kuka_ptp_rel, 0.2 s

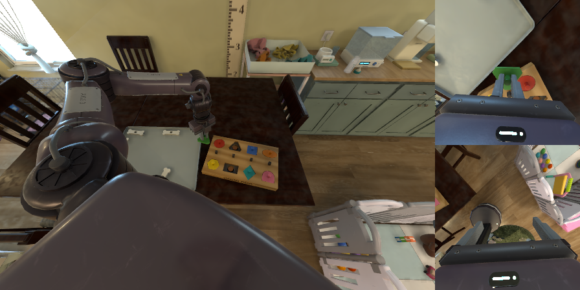R joints -15 131 8 107 -66 34 123, 431 -408 301, 0 0 -100, 0 -100 0, 110. L joints 88 67 -103 101 -75 -4 16, 443 351 100, 0 1 -100, 95 -30 0, 14. Torso joints 883. Base. Head 35 55. Camera 115 41 668, 47 33 -82, 57 -82 0

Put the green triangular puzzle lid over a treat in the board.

R: PTP_REL {A1 0.06, A2 -0.02, A3 -0.02, A4 0.03, A5 -0.02, A6 0.00, A7 -0.01}
L: PTP_REL {A1 -0.87, A2 -7.38, A3 1.43, A4 -2.80, A5 -0.51, A6 0.25, A7 5.54}
L: GRIP(10.6)
